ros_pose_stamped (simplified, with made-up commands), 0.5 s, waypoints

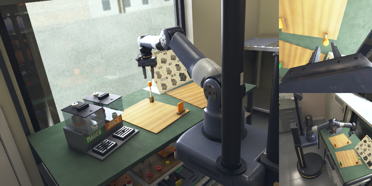R 701 -190 185, 0 0 -100, 86 52 0, 39. Base. Camera -357 668 620, 75 -55 -37, -62 -77 -13
pose: {position: {x: 0.7006, y: -0.1898, z: 0.1849}, orientation: {x: -0.492, y: -0.870, z: 0.001, w: 0.001}}
gripper: {position: 0.0386}
base: {forward: 0.0000, left: 0.0000, turn_left: 0.000}

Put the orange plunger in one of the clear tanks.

pose: {position: {x: 0.7010, y: -0.1888, z: 0.1384}, orientation: {x: -0.492, y: -0.870, z: 0.001, w: 0.001}}
base: {forward: 0.0000, left: 0.0001, turn_left: 0.000}
